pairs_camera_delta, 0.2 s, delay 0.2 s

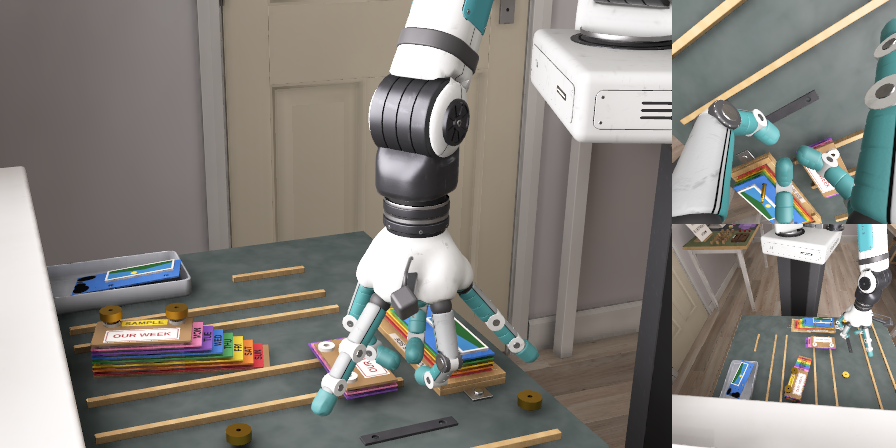R 73 142 908, 1 94 34, -45 -31 84, 25, tips 0 -21 133, 113 -37 129, 12 17 133, -12 17 133, -110 -36 132. Base. Camera 1264, 0 -94 -34

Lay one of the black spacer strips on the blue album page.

position x=-3 y=+19 z=-2 rotation rx=+0.1 ry=+4.6 rz=+1.8 grip=+1 thumb thumb_x=+0 thumb_y=+0 thumb_z=+0 index index_x=+0 index_y=+0 index_z=+0 middle middle_x=+0 middle_y=+1 middle_z=+1 ring ring_x=+0 ring_y=+0 ring_z=+0 little little_x=-4 little_y=-1 little_z=-4 | base forward=+0 left=+0 turn_left=+0.0
